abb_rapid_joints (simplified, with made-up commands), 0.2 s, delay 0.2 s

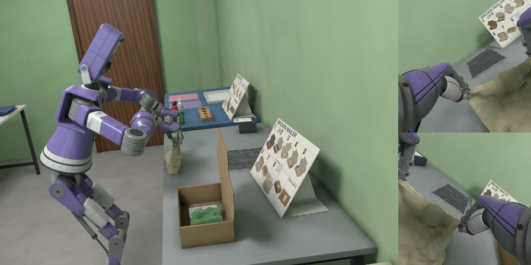R joints 88 40 -80 134 21 -95 84, 461 -71 157, 21 0 -98, 98 1 21, 0, tips 16 40 125, 23 51 126, 8 49 126, -13 47 122. L joints 87 50 -76 137 25 -90 80, 463 120 172, 20 0 -98, -98 -1 -20, 0, tips 18 -41 125, 23 -53 126, 8 -48 126, -12 -47 122. Torso joints 444. Base. Camera 492 -1744 779, 5 94 -33, 99 -8 -9
T_ROB_R: MoveAbsJ [87.9,40.4,-80.5,133.6,20.6,-95.1,83.9], v10, fine, tool0;
T_ROB_R: g_MoveTo 0.0;
T_ROB_R: Set_thumb [16.3,40.1,125.3];
T_ROB_R: Set_index [22.6,51.3,126.0];
T_ROB_R: Set_middle [7.8,49.1,126.4];
T_ROB_R: Set_ring [-12.6,47.0,121.8];
T_ROB_L: MoveAbsJ [87.1,50.3,-75.7,137.0,24.6,-90.5,80.2], v10, fine, tool0;
T_ROB_L: g_MoveTo 0.0;
T_ROB_L: Set_thumb [18.0,-41.0,125.2];
T_ROB_L: Set_index [23.2,-52.7,126.3];
T_ROB_L: Set_middle [7.8,-48.0,125.8];
T_ROB_L: Set_ring [-12.4,-47.1,121.5];
Set_torso [443.7];
Set_base [0.0,0.0,0.0];

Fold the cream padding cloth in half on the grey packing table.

T_ROB_R: MoveAbsJ [83.9,39.8,-82.0,127.5,11.0,-88.4,83.3], v150, fine, tool0;
T_ROB_R: Set_thumb [18.9,74.1,108.5];
T_ROB_R: Set_index [18.8,31.7,117.0];
T_ROB_R: Set_middle [5.1,37.6,120.1];
T_ROB_R: Set_ring [-12.6,47.2,121.8];
T_ROB_L: MoveAbsJ [83.2,49.6,-78.1,130.7,14.1,-83.1,80.6], v150, fine, tool0;
T_ROB_L: Set_thumb [19.2,-74.9,108.4];
T_ROB_L: Set_index [19.4,-32.3,116.9];
T_ROB_L: Set_middle [4.6,-38.4,120.5];
T_ROB_L: Set_ring [-12.4,-47.8,121.5];
Set_base [0.0,-0.2,0.0];
